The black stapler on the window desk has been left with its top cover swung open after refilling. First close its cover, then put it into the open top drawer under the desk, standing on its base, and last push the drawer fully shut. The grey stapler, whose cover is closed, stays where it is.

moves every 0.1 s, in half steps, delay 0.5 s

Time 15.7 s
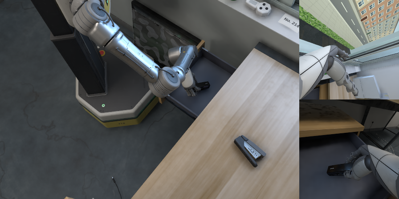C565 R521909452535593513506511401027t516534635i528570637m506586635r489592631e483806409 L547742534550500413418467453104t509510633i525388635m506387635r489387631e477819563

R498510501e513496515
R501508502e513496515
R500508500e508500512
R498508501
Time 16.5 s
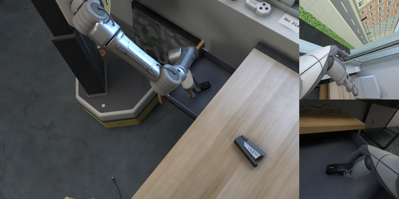C565 R521912452536593513506511401027t516534635i528570637m506586635r489592631e485806411 L547742534550500413418467453104t509510633i525388635m506387635r489387631e477819563

hold
hold
hold
hold
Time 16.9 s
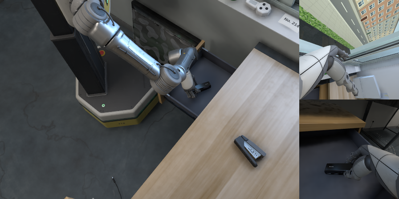C565 R521914452536593513506511401027t516534635i528570637m506586635r489592631e485807412 L546742534550500413418467453104t509510633i525388635m506387635r489387631e477819563

Rt498488499i501511500m500511500r500505500
Rt496475499i500516501
Rt495468499i499518502
Rt496472498i499517500
Rt498487498i498510498r500501500
Rt500499499i499508498
Rt501504500i499505498
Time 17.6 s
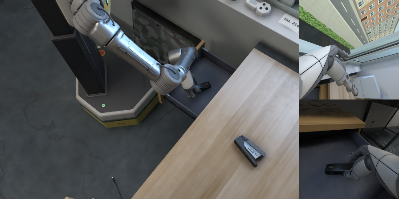C565 R521913452536593513506511401029t516533635i528570637m506588635r489593631e485807412 L547742534550500413418467453104t509510633i525388635m506387635r489387631e477819563

hold
Ri499501499
Rt500501500
hold
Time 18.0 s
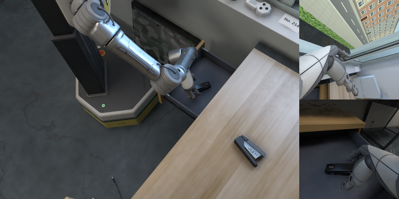C565 R521913452535593513506511401077t510501633i527592638m506596635r489597631e485807412 L547742534550500413418467453104t509510633i525388635m506387635r489387631e477819563

hold
R498484501
R498468501
R497442503
R495420506
R487404512498498501500
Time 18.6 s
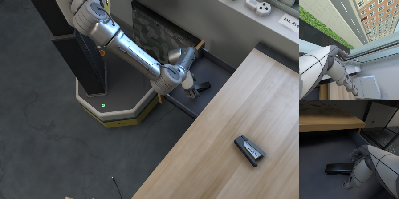C565 R521913452535593513506511401075t511505633i525597635m506596635r489597631e485807412 L547742534550500413418467453104t509510633i525388635m506387635r489387631e477819563

R472400517496496501500
R441420527489488505500e526462504
R414448533483478507500e545468543
R397476538479474507500e556482579
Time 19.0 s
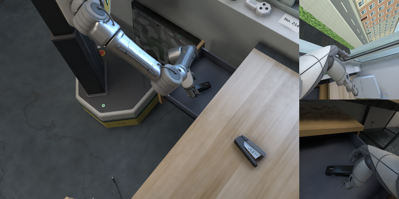C565 R520907452535593513506511401075t511505633i525597635m506596635r489597631e486803409 L547742534550500413418467453104t509510633i525388635m506387635r489387631e477819563

R392492538475472508500e554496607
R390498538476472510500e546506626
R390500538476472510500e536514642
R388500537476472510500e519526649
